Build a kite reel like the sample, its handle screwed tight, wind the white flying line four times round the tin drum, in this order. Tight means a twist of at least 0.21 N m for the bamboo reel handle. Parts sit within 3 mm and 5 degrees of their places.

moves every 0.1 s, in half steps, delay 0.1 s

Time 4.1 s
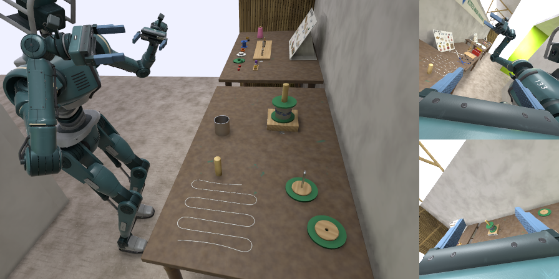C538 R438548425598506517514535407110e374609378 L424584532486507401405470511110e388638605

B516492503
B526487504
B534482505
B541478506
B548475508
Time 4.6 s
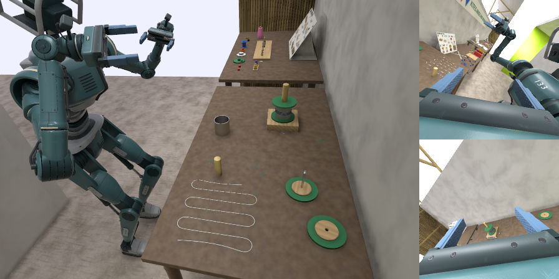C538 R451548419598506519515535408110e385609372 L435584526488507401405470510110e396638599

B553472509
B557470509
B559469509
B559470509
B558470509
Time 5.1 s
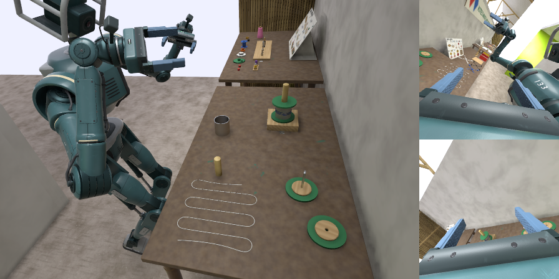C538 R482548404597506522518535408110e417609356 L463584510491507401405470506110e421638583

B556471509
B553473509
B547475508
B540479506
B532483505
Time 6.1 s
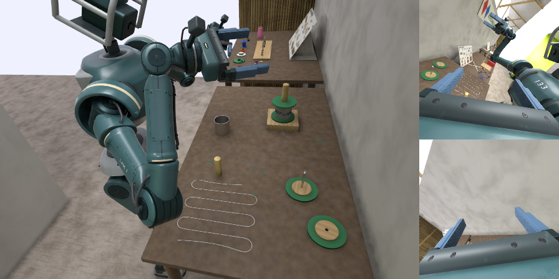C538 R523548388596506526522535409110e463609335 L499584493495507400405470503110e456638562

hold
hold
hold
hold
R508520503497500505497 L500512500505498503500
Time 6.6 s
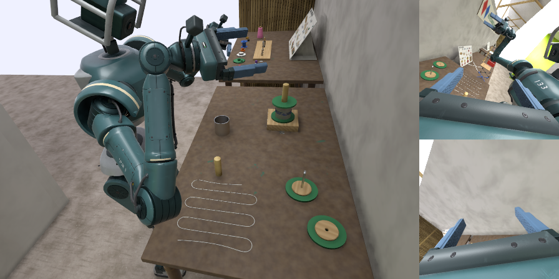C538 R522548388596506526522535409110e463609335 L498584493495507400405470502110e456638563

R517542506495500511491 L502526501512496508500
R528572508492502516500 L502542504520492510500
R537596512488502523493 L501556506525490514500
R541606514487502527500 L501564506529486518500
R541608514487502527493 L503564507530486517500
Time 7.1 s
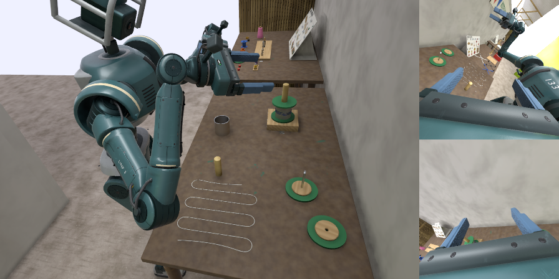C538 R529566390594522524516531406094e461613335 L498594494501522403408461491110e451636567

R541606514487502527500 L502564508530484517500
R541606514487502527494 L502564508530484517500
R541608514487500527500 L502564508528482516500
R539608513487500527493 L503564509526482515500
R539606513488500526500 L502564508526480515500e480484516
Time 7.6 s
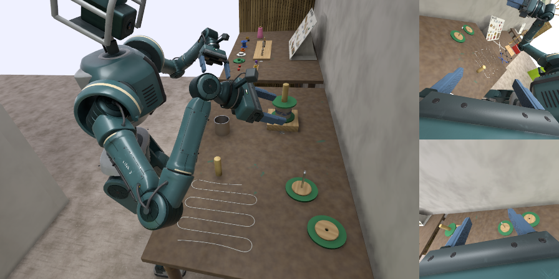C538 R541595394586548519508523403077e461619338 L499612496510548413419454465110e443631574

R539604513488500526494 L503564509529480514500e486484515
R538606515487500527500 L503564509527478513500
R537604512487500527493 L504562512527478513500
R537602512488500526500 L506562513526478512500
R537604512488498526493 L508560513526476512500
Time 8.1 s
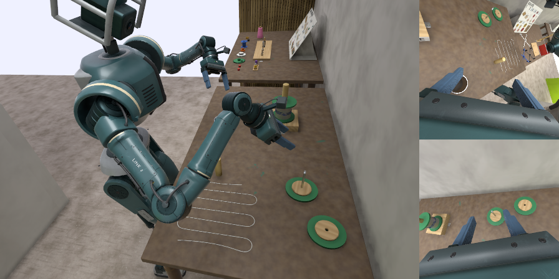C538 R552624397570570512504513401061e466625345 L500629499518570431434457439110e439626578

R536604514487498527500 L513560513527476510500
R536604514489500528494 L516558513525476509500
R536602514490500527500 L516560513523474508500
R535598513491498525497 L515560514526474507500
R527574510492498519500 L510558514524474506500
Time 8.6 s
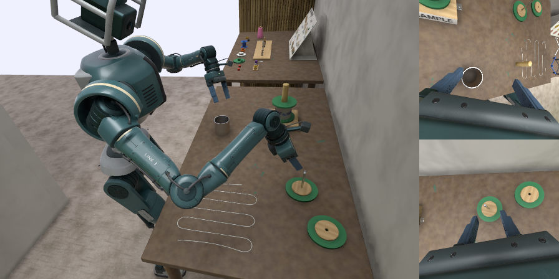C538 R562653401549587504503503400045e475628357 L504646502524586455455469416110e441625578

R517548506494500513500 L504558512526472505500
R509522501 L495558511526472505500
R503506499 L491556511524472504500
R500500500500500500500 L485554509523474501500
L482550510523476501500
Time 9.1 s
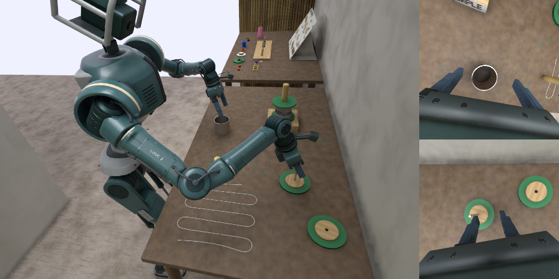C538 R565662402542591501503500400045e479629364 L503662505529594483480488403110e445631574

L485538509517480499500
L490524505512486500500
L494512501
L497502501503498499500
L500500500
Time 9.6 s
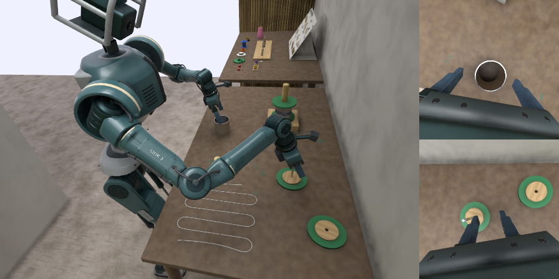C538 R565662402542591501503500400045e479628364 L500669507530595498493500400110e445636570

L500500500
hold
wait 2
R494500513500496500500
R488498530500492500500
R476498551501490503500
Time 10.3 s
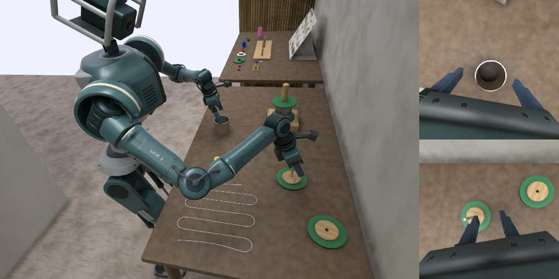C538 R564662404542591502505500400045e479629364 L500669507531595498493500400110e445636570

R469498566501486503500
R474498559500488500500
R482498539500492500500
R492500519
R498500506
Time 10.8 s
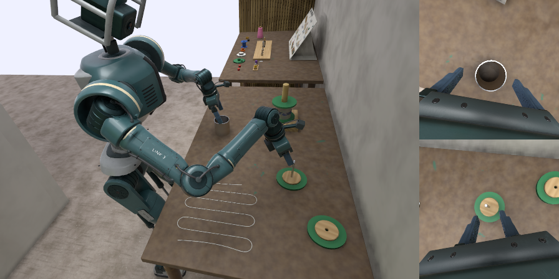C538 R558662418541591506515500401045e480630368 L500669507531595498493500400110e445636570

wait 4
R500500500
hold
hold
R504508500e498508506
R508518503
R512532503
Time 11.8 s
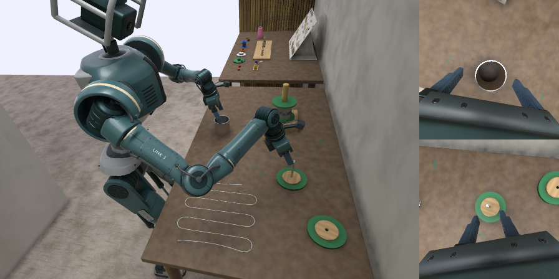C538 R559663418540591506514500401045e480631369 L500669507530595498493500400110e445636570

R519546503
R524554504
R524552504
R518544505
R515536503
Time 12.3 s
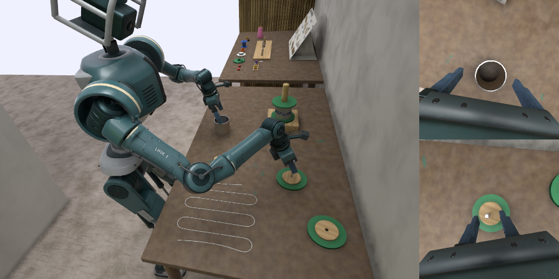C538 R565675419540591506515500401045e480633373 L500669507531595498493500400110e445636570

R511524502
R506514502
R503506499
hold
hold
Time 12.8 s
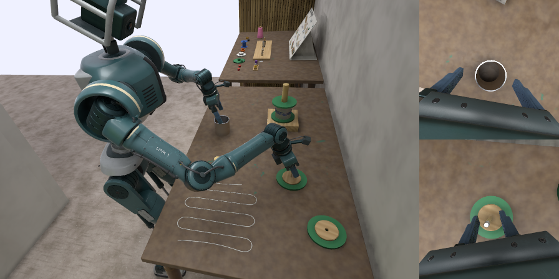C538 R567680419540591506515500401045e481634376 L500669507531595498493500400110e445636570

R500498500500500500460
R500500500500500500460
R500500500500500500460
hold
hold
hold
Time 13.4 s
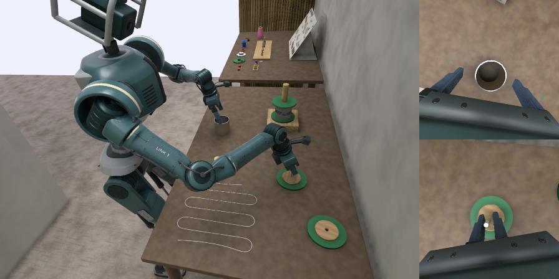C538 R567680419540591506515500401014e481634376 L500669507531595498493500400110e445636570

hold
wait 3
R500488500
R499476502
R495460504
R486452510500498500500
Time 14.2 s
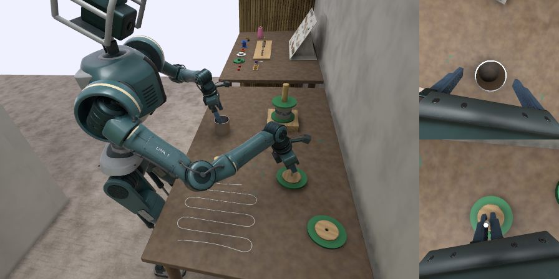C538 R567678419540591506515500401008e481633375 L500669507530595498493500400110e445636570

R471458526500492500500
R453474543500486500500
R437488557499482502500
R427496565499482502500
R424500570502480501500e484524511
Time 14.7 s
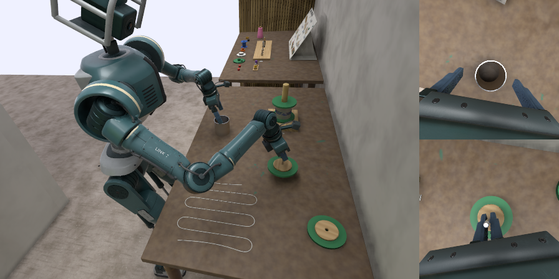C538 R557669428540591509524500403008e480634373 L500669507530595498493500400110e445636570

R420500572502480501500
R421500570500480500500
R422502569500480500500
R428508563502480501500
R440514556500482500500
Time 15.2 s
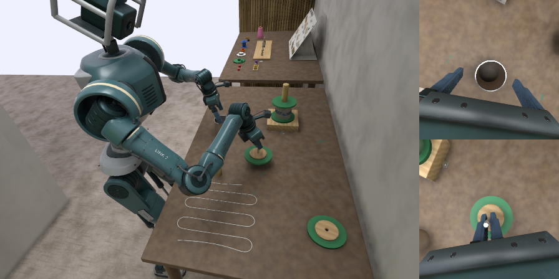C538 R535669447537591517541500409008e477639377 L500669507531595498493500400110e445636570

R458528539500488500500
R474538521
R487540508
R495534504
R499522502
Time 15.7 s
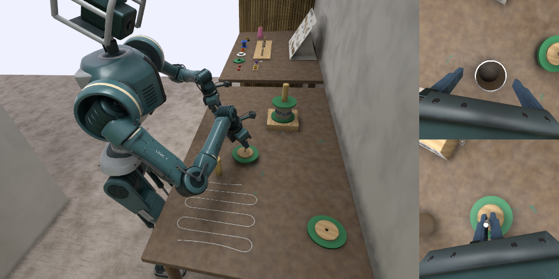C538 R525677457536591520549500413008e473644380 L500669507530595498493500400110e445636570

R500512500
hold
hold
hold
R500502500500500500528
hold
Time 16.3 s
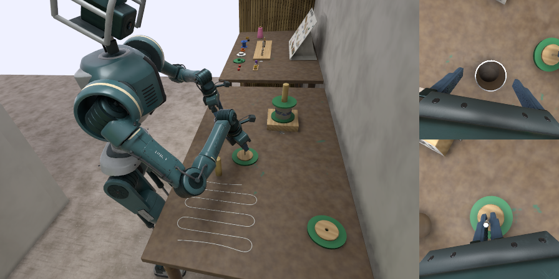C538 R525680457536591520549500413008e472645380 L500669507531595498493500400110e445636570

hold
hold
hold
hold
R498492499 L498506499
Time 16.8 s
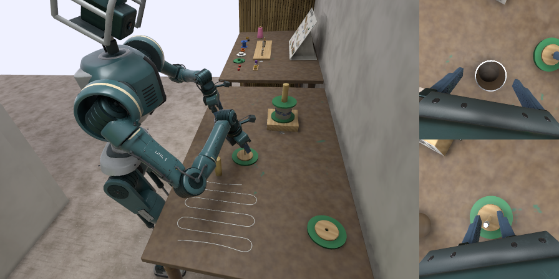C538 R525681457536591520549500413036e472645380 L500669507531595498493500400110e445636570

R493482496 L493516496499502502500
R487464491 L492532495
R479444489 L498552496500502500500
R474432485 L508560495500502500500
R475430484 L512560496
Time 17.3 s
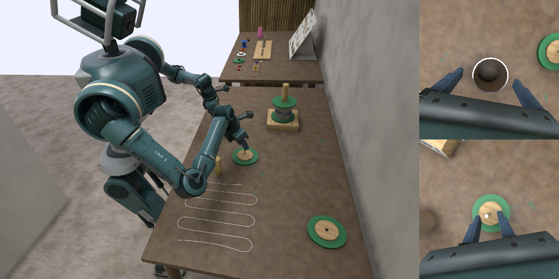C538 R522673455536591520549500413036e473643378 L499676506530595497492500400110e443637569

R478440486e520474484 L513546499
R485458490e521472485 L507530500
R492476495 L504516500
R496490500
hold
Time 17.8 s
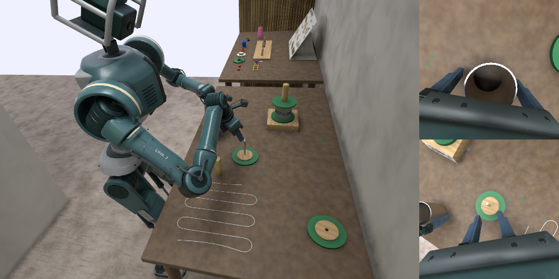C538 R517659452536591520549500413036e477638374 L502687505530595497491500400110e441641567

R500500500
L500500500500500500460
L500500500500500500460
L500500500500500500460
L500500500500500500460
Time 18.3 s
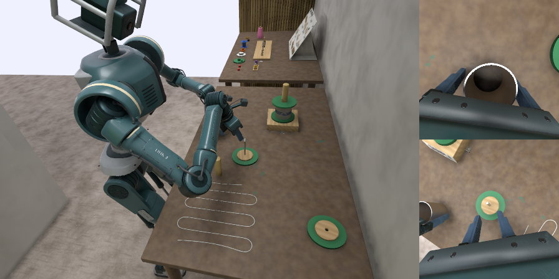C538 R517659452536591520549500413036e477638374 L502687505530595497491500400096e441640567

L500500500500500500460
L500500500500500500460
L500500500500500500490
L500500500500500500490
L500500500500500500490
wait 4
R511502483500504500503 L501486498
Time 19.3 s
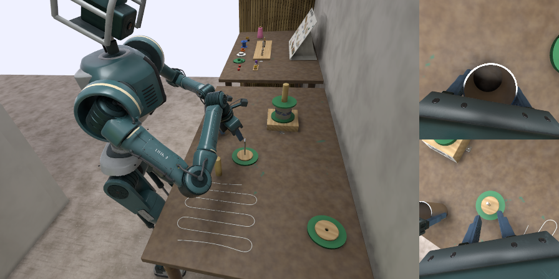C538 R517659452536591520549500413036e477638374 L502687505530595497491500400076e441640567

R524506463499508502508 L501470498
R540512435499514502500 L504450493
R553518415501520503506 L506436487
R559520405501522503500 L510428473500506500500
R559518405499522502506 L518428461502510501500e563496472
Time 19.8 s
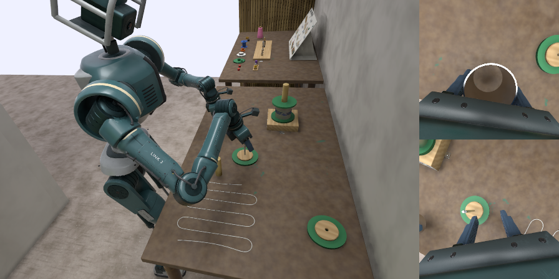C538 R526662436536592516538501408050e474636366 L503675503530595497490500400076e445640567

R561518406499522502500 L527432444501516503500e587478468
R562518404499524502506 L536434430499520502500e603460466
R560518403499524502500 L539442421500522500500e603450459
R559516405500522500506 L541454415500522500500e596448450
R559516405498522499500 L544466410498522499500e581462438
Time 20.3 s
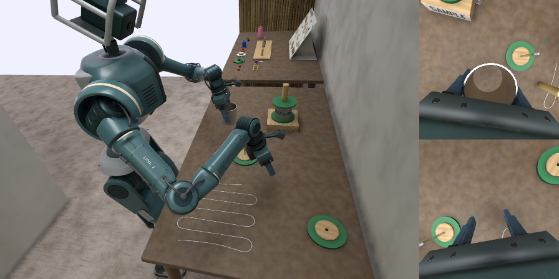C538 R543667410537593507517501402066e470633356 L511658485528596493473501404076e469632557

R559518405498522499506 L545480408497522501500
R561516406498522499500 L546492406497522501500
R559518405500524500506 L545500408498520499500
R559518405498524499500 L536504426499516497500
R559516405499522497506 L524506449499510497500
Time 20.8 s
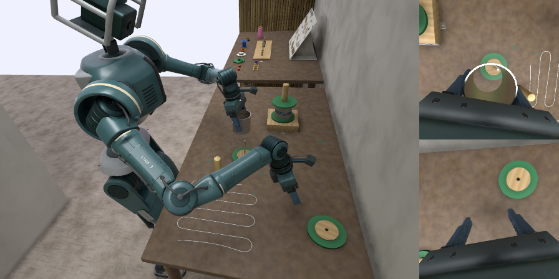C538 R559672384537593499496500400080e470629353 L523654460526596487455500411076e486626537

R559516409499522497500 L511504476498506499500
R557516413499522497500 L504500493
R545512431499518497500
R530508453498512499500
R514504478
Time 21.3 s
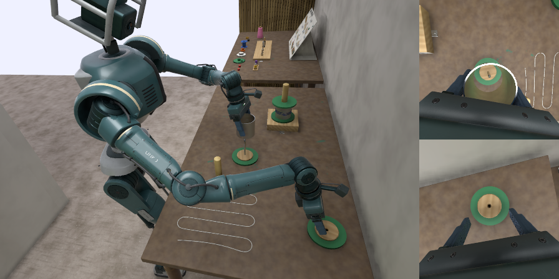C538 R573676361537592492477501403086e477625357 L525655455526595486451500413076e488626531

R504500493498502499503
hold
R501500503
hold
hold
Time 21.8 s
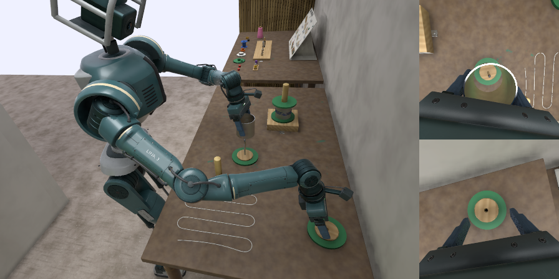C538 R574676360538592490476500403089e478624358 L525655455526595486451500413076e488626532

hold
L498512499
L498526496
L499544494
L499560494
L498572496
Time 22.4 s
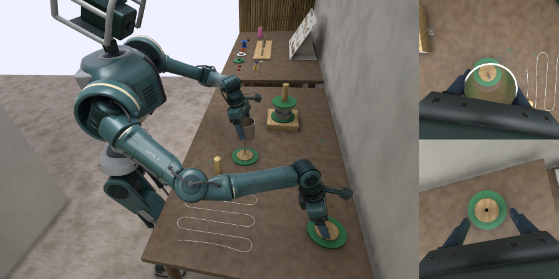C538 R574676360538592490476500403089e478624358 L525660455526596486452500413076e487628531

L500576500
L499570502
L499560502
L500542500
L500528500
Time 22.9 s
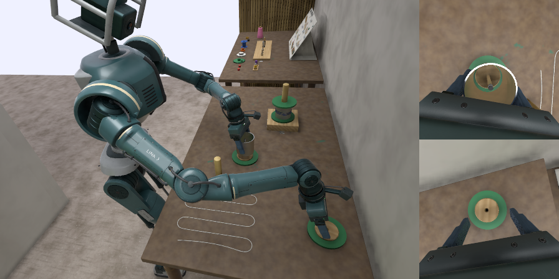C538 R574676360538592490476500403089e478624358 L525679454526596486451500413076e482635532

L500520500
L499516502
L500510500
L500508500
L500504500
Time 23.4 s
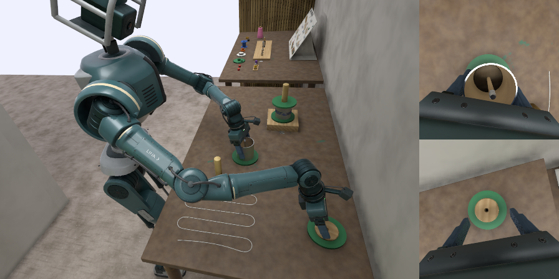C538 R574676360538592490476500403089e478624358 L525685454526595485451500413076e481637532

hold
hold
L500504500500500500526
hold
L500502500
hold
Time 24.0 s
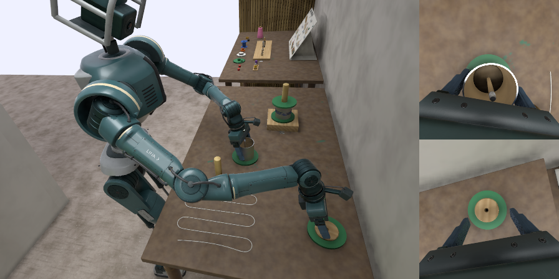C538 R574676360538592490476500403089e478624358 L525686454526595486451500413091e481637532

hold
hold
R502504501 L496490502
R502510504500498500500 L492472505
R507522507 L486448507
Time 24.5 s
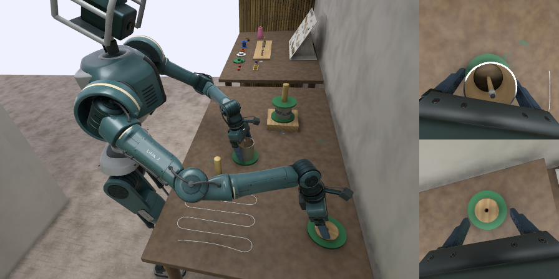C538 R574677360538592491476500403089e479624358 L524684455526595486451500413102e481637532

R513538506500498500500 L479424510
R517544504 L479420510
R519542500 L485438509
R516532498 L490462505
R508520498 L496484502
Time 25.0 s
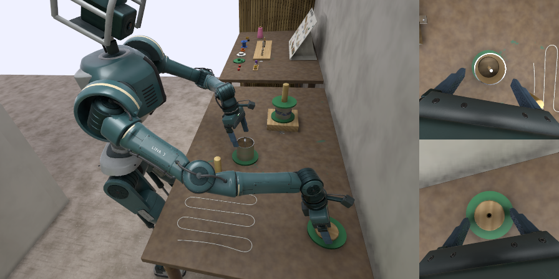C538 R578687361537592491477500403089e483624366 L520666457527595485451500413102e484631535

R503510499
hold
hold
hold
R500502500500500500460
R500502500500500500460
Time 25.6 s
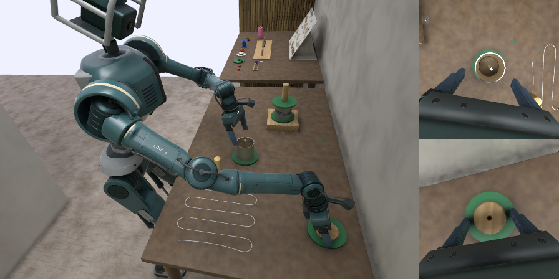C538 R579689361538592491477500403088e484624368 L519665457526595486451500413102e484631536

R501502498500500500460
R501502498500500500460
R500502500500500500490
R500502500500500500490
R500502500500500500490
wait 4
R500490500 L498498503494496498500
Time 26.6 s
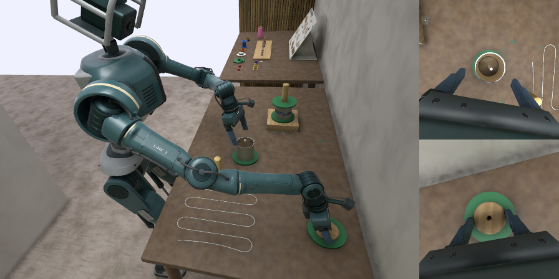C538 R579689361538592491477500403070e484624368 L519665457526595486451500413102e484631536

R499476502 L496496509487494499493
R496456507 L495494518478490498500
R492444516500496500500 L494490524470486495493
R484446528500486500500 L493488529467486495500
R476456544499478497500 L493488529466486497495
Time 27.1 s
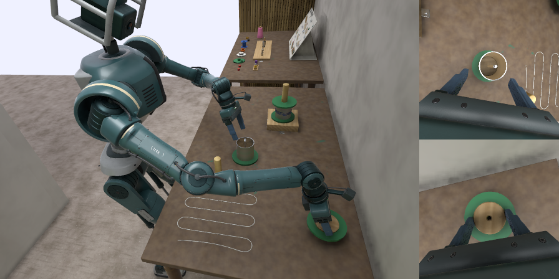C538 R578679363538592492480500402070e482623363 L518663462531590470459484410089e478633545

R465466561500470496500e467520467 L494490527465486499500
R459472574500466496500 L493488526465488499495
R456476579500464496500 L492488528464488500500
R455478580500462493500 L493488529465488503495
R454478582500462493500 L493486529465490503500
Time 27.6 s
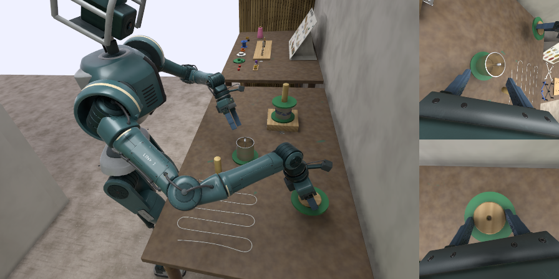C538 R567670381543590503509499400070e474627355 L516660469536576446470455416075e462635561

R453478584498462492500 L493486529465490503495
R453476584499464490500 L492486528463492505500
R454476582499464490500 L492486528463492505495
R457476582498464489500 L492486528463492505500
R456478583498464489500 L490484530462494507495
